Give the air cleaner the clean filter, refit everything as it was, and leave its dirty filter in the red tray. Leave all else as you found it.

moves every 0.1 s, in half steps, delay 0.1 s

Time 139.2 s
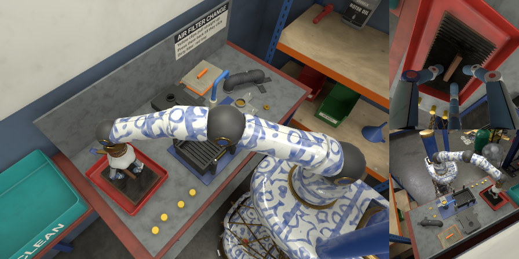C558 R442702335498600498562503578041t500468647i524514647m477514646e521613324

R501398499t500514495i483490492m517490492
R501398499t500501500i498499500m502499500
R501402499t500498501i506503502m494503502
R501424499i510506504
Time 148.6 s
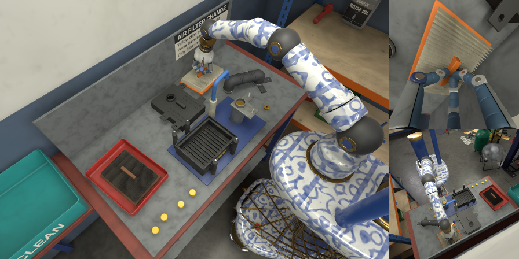C558 R510705465487598514424481562002t500484645i504503645m495503645e572619400

R501404499t500520489i473484476m527485476
R500392500499502499500t500514493i476485481m523486481
R499388499t500510496i481488486m519488486
R498386496t500506498i486491490m514491490
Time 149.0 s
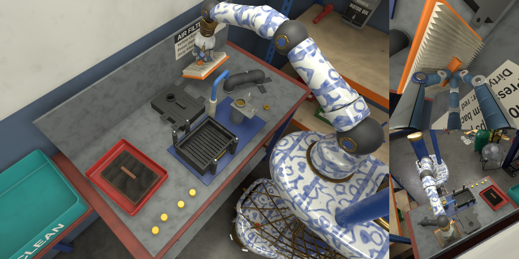C558 R510683465488598514424482563001t500486644i504504646m495503646e573611397

R500390489500502500500t500502500i491494494m509495494
R501394476t500499500i494496496m506497496
R500400459
R501412438499502499500t500502499
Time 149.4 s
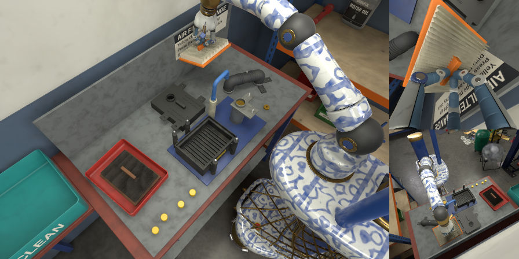C558 R510660460488598514425482563005t500482646i505503646m493503646e574601392

R501428419t500504499i493496496m508497496e528422452
R499448407500502500500t500503499i492497496m508497496
R501460400t500503499i491497495m509497496
R501466397497502500500t500500502i498501501m503501501
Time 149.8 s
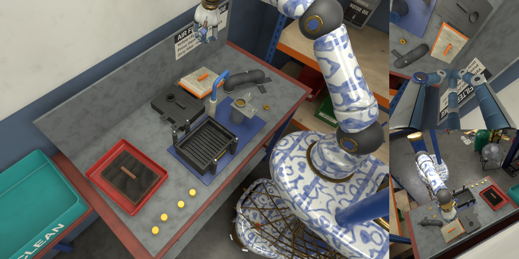C558 R511647440488598515426481564001t500486644i505500646m494500645e581584380

R499468395t500500502i498502501m503502501
R499470395497502500500t500501502
R500468394t500503501
R501472408499502499500t500504500
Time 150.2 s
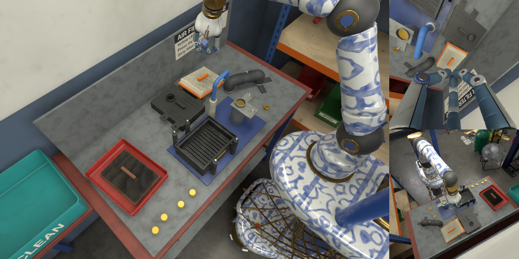C558 R511640417488598514427481565002t500487647i507502648m493502648e587572365

R500484450t500505500
R500496489t500505500
Rt500505500
Rt500506500
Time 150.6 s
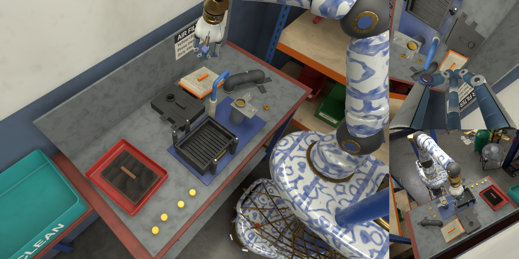C558 R511638410489598514427482566000t500491647i507503648m493503648e589570362

Rt500504498i492496496m508496496
R502508507t500502498i495497497m505497497
R501524520497500500500t500493498i504502498m496502498
R503544535494498503500t500484499i514508499m486508499
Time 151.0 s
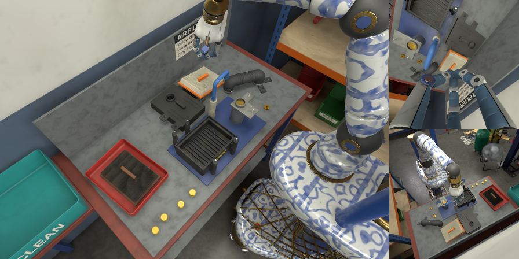C558 R511641412489599513427483566000t500490647i507503648m493503647e588571364

R503562549492498503500t500483500i517510499m483510499
R503572558490498505500
R502576562490498505500t500494500
R505578562490498505500i503502500
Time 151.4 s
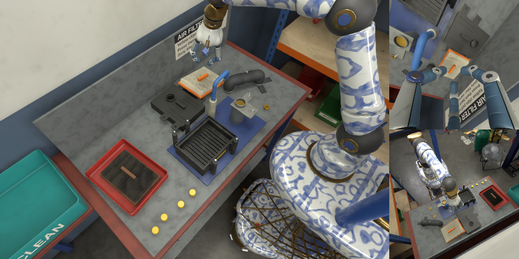C558 R511656424486599505426486566036t500474647i522513647m478513646e585578374

R505576562490498505500
R505576562492498503500
R504578561492498503500
R504580561490498505500
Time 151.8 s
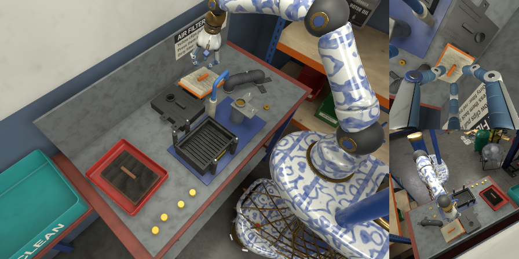C558 R512673437484599497426489566038t500473646i523513647m476513646e581590387

R504580561489498506500
R504576558490498505500
R502574554490498505500
R502564542493498504500
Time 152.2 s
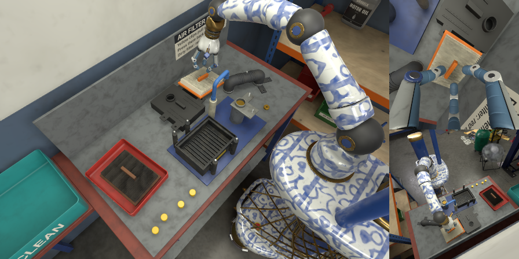C558 R513690450480597488425493566038t500473646i523513647m476513646e579609400

R501548528
R501528514499500501500
R500512506
hold
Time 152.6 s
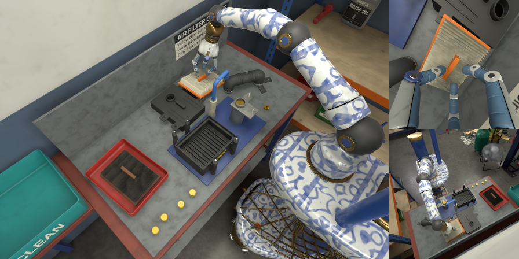C558 R513697454479597486425493565038t500473646i523513647m476513646e578617404

R500500500
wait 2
R500516500
R500534500
R500540500499502501500
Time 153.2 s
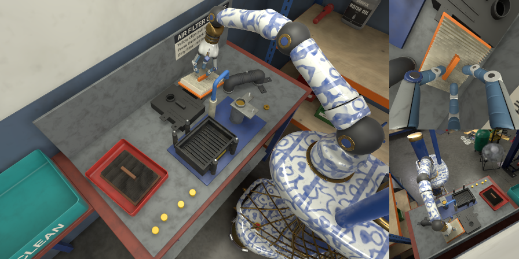C558 R513700454479597486425493566038t500473646i523513647m476513646e577619404

R500534500
R500518500
R500506500
hold
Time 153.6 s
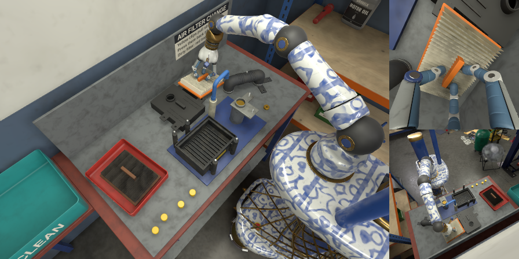C558 R513706454478597486425493566038t500473646i523513647m476513646e577621405

Rt500502500i498499500m502499500
Rt500504500i496498500m504498500
Rt500504500i496498500
Rt500504500i496498500m504498500
Rt500504500i496497500m504498500
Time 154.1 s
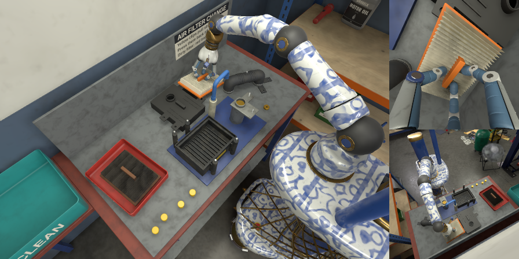C558 R513706454478597486425493566030t500477646i520512647m480512646e577621405

Rt500504500i496497500m504498500
Rt500504500i496497500m504498500
Rt500504500i495497500m504498500
Rt500504500i495497500m504498500
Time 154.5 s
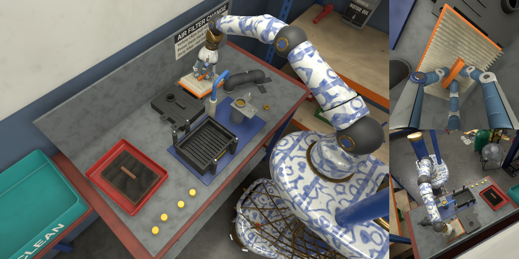C558 R513706454478597486425493566021t500482646i516509647m484509646e577621405

Rt500499500i495497499m504498500
Ri494496499m504497500
Ri494496499m504497500
Ri495496499m505497500
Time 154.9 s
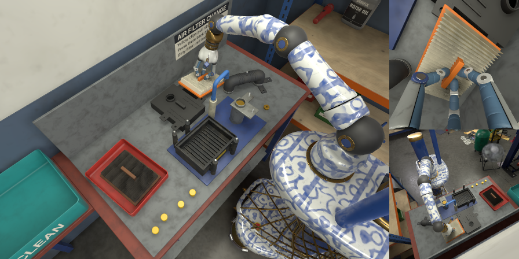C558 R513706454478597486426493566015t500481647i512507647m488507647e577621405

Ri495496499m505497500
Ri494496499m503498499
Rm500500499
Rt500506498i493495496m507495496
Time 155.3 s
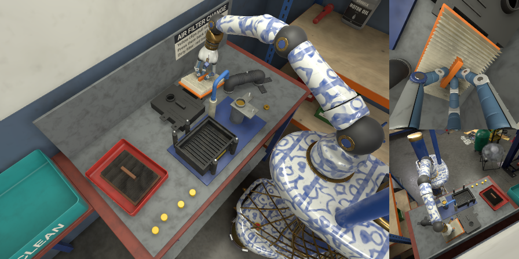C558 R513706454478597486425493566010t500480647i508505648m491505647e577621405

Rt500516492i483489486m519489487
Rt500525487i473483475m529483477
Rt500526485i471482473m529483475
Rm529483474
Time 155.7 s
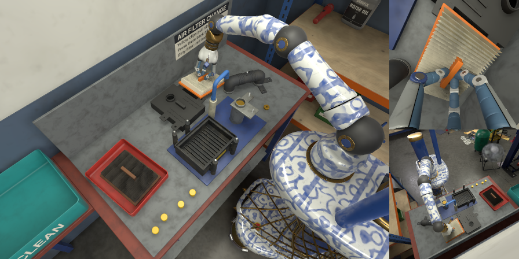C558 R513706454478597486425493566005t500482646i505504646m495504645e577621405

hold
hold
R500476500
R500452500
R501426499501500499500
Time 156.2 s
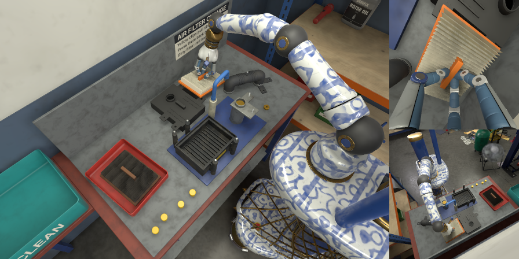C558 R512701454478597486425493566004t500482646i505504646m495504645e578619404

R500406500503500497500
R500394500503500497500
R500390497503500497500
R500390497504500498500
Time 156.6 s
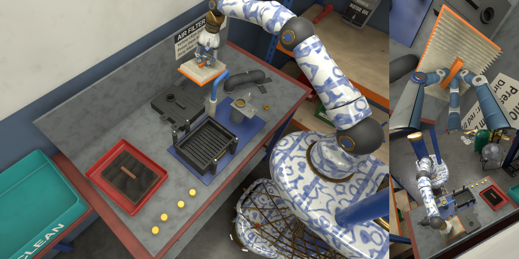C558 R513679454480597489425493566004t500482646i505504646m495504645e578610400

R500388497506500500500
R500388494507502501500
R500390489507502501500
R500398467504500498500
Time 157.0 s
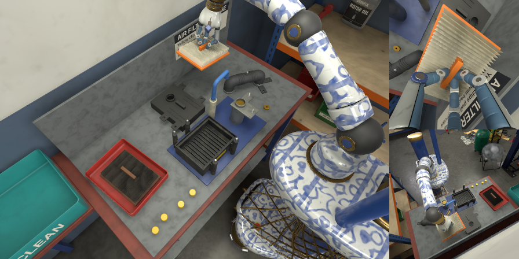C558 R513655453480598494426489566004t500482646i505504646m495504645e578602396

R498410446501500496500
R499432422498500493500
R498456405497500492500
R498476397498502493500
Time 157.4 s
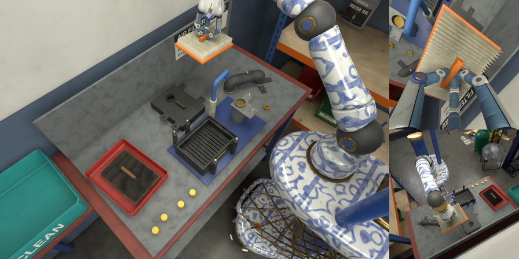C558 R512640437484599494426492566004t500482646i505504646m495504645e580588385

R499490392501502496500
R500494391501500496500
R499494390e530452441
R496496393501500499500
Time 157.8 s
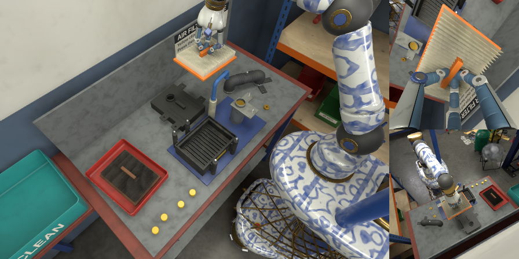C558 R512639413487599496426493567004t500482646i505504646m495504645e587575370

R497496391503500497500
R497494391501500496500
R497496391501500496500
R498506394501500496500
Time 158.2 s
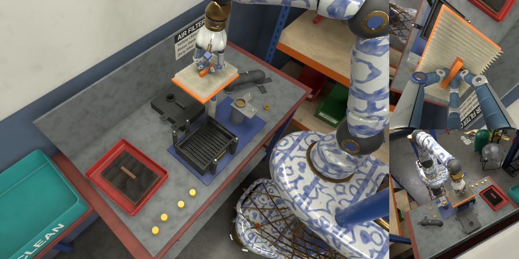C558 R512639389489599498426493566004t500482646i505504646m495504645e592568357

R498520394503500497500
R498544408503502497500
R497568427501500496500
R497588453501500496500
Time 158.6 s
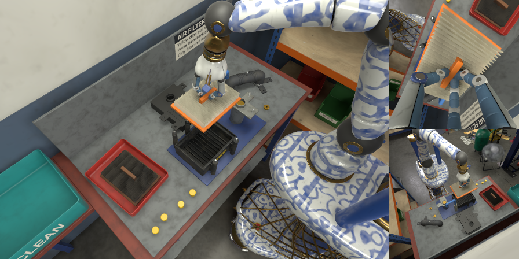C558 R512649369492600501426494567004t500482646i505504646m495504645e593566350

R498600476503500497500
R500606492503500497500
R501608499503500497500
R501604501503500497500
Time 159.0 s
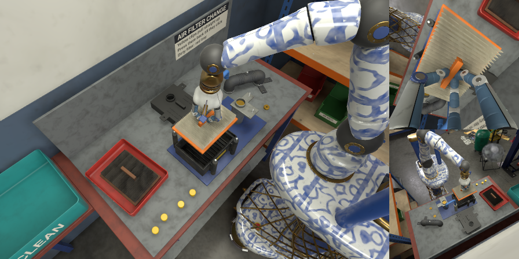C558 R511672365495600503426494567004t500482646i505504646m495504645e585570353

R501598501503500497500
R500578500
R500552500503500500500
R501526501
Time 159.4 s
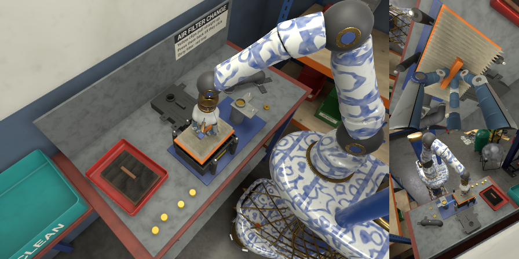C558 R511689365496600505426494567004t500482646i505504646m495504645e576575356

hold
hold
R500498500
hold
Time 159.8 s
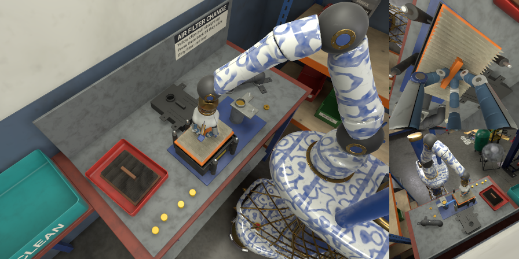C558 R511691365496600505426494567004t500482646i505504646m495504645e575575356

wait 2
R506502500501502499500
R511508500504504498500
R510510498507504498500
R504510496
